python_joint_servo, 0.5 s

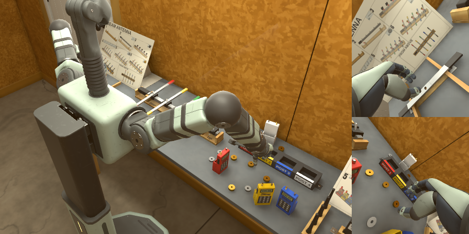R joints 170 46 -36 121 -3 2 -57, 406 -440 139, 1 0 -100, 100 2 1, 33, tips 13 17 104, 20 62 105, 5 62 105, -8 34 55. L joints 137 55 -38 79 -30 -16 -50, 424 596 75, 0 0 -100, -100 1 0, 20, tips 13 -24 104, 20 -56 105, 5 -56 106, -8 -34 55. Torso joints 780. Base. Camera -376 -762 1031, 55 53 -65, 68 -73 -2
right.servo_j([2.964, 0.801, -0.636, 2.105, -0.057, 0.034, -0.994])
right.gripper.move(0.033)
right.move_thumb(0.013, 0.017, 0.104)
right.move_index(0.020, 0.062, 0.105)
right.move_middle(0.005, 0.062, 0.105)
right.move_ring(-0.008, 0.034, 0.055)
left.servo_j([2.399, 0.952, -0.655, 1.385, -0.527, -0.275, -0.872])
left.gripper.move(0.020)
left.move_thumb(0.013, -0.024, 0.104)
left.move_index(0.020, -0.056, 0.105)
left.move_middle(0.005, -0.056, 0.106)
left.move_ring(-0.008, -0.034, 0.055)
torso.move(0.780)
base.move(0.000, 0.000, 0.000)

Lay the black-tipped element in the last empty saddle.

right.move_index(0.020, 0.063, 0.105)
right.move_middle(0.005, 0.063, 0.105)
right.move_ring(-0.008, 0.034, 0.056)
left.servo_j([2.388, 0.961, -0.646, 1.358, -0.525, -0.292, -0.866])
left.move_thumb(0.013, -0.023, 0.104)
